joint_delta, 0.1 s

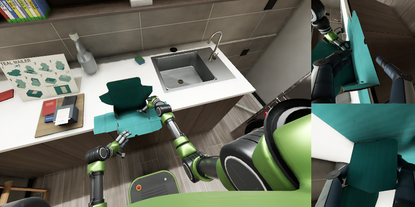R joints -8 2 85 19 -18 -145, 630 -54 944, 45 65 -61, -88 43 -20, 54, tips 0 -15 147, 12 56 147, -12 56 146. L joints -1 -24 112 21 -72 -53, 412 82 931, 58 -71 -40, -26 31 -92, 59, tips 0 40 146, 12 -36 147, -12 -37 147. Torso joints 749. Base. Camera 95 -19 1743, 53 -14 -83, -26 -97 0

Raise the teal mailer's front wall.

R493496482479536503485t500504499i500496502m500500500 L517527478533506477499t500499500i500500500m500500500 B500500500
